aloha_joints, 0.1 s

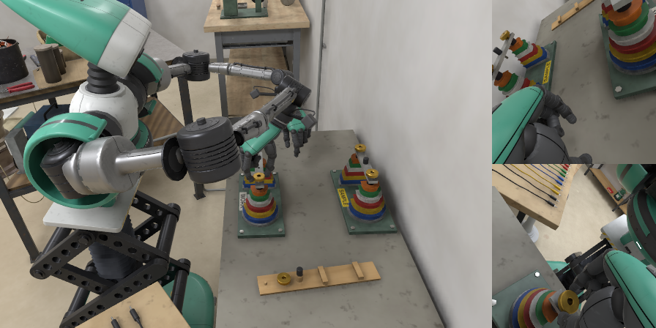R joints 116 18 -102 85 130 -113 -137, 420 -60 963, 0 1 -100, -91 -42 0, 16, tips 16 24 124, 15 67 126, 7 44 74, -10 40 66, -21 39 60. L joints 79 62 -70 98 104 -62 -40, 528 200 874, -1 -1 -100, -36 93 -1, 28, tips 15 -17 124, 15 -77 126, 6 -43 74, -10 -40 66, -22 -39 59. Torso joints 197. Base. Camera 423 -850 1531, -3 83 -56, 100 1 -5
[1.377, 1.079, -1.219, 1.711, 1.807, -1.086, -0.691, 0.29, 0.015, -0.017, 0.124, 0.015, -0.077, 0.126, 0.006, -0.043, 0.074, -0.010, -0.040, 0.066, -0.022, -0.039, 0.059, 2.027, 0.320, -1.785, 1.477, 2.272, -1.964, -2.394, 0.17, 0.016, 0.024, 0.124, 0.015, 0.067, 0.126, 0.007, 0.044, 0.074, -0.010, 0.040, 0.066, -0.021, 0.039, 0.060, 0.197, 0.000, 0.000, 0.000]

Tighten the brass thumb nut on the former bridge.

[1.377, 1.079, -1.219, 1.710, 1.807, -1.086, -0.692, 0.29, 0.015, -0.017, 0.124, 0.015, -0.077, 0.126, 0.006, -0.043, 0.073, -0.010, -0.040, 0.066, -0.021, -0.039, 0.058, 2.027, 0.320, -1.785, 1.478, 2.269, -1.964, -2.393, 0.01, 0.016, 0.032, 0.122, 0.016, 0.059, 0.123, 0.007, 0.044, 0.073, -0.010, 0.040, 0.065, -0.021, 0.039, 0.059, 0.197, 0.000, 0.000, 0.000]
